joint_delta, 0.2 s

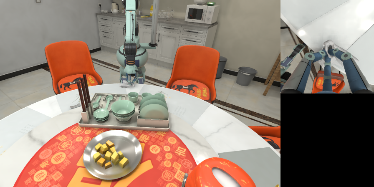R joints -1 36 98 0 35 75, 493 7 17, 1 0 -100, 27 -96 0, 1, tips 0 -6 147, 8 6 147, -8 6 148. Torso joints 205. Base. Camera 1498 46 569, -84 2 -54, 2 100 2

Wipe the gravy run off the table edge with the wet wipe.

R525497515508490469504t500516491i483488489m518488488 B500500500
